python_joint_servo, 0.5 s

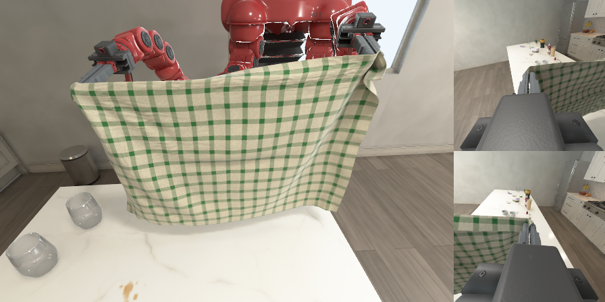R joints 29 24 18 20 57 -26 -15, 715 -560 461, 96 -17 -20, -17 -99 0, 2. L joints -30 21 28 30 40 -33 25, 719 -18 502, 95 -26 -19, -27 -96 0, 3. Torso joints 759. Camera 1119 -306 582, -82 3 -57, 5 100 -2
right.servo_j([0.504, 0.412, 0.319, 0.347, 0.991, -0.451, -0.265])
right.gripper.move(0.002)
left.servo_j([-0.531, 0.374, 0.492, 0.515, 0.700, -0.568, 0.431])
left.gripper.move(0.003)
torso.move(0.759)

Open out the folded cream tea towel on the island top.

right.servo_j([0.502, 0.411, 0.320, 0.347, 0.987, -0.450, -0.264])
right.gripper.move(0.000)
left.servo_j([-0.530, 0.374, 0.493, 0.516, 0.696, -0.568, 0.435])
left.gripper.move(0.000)
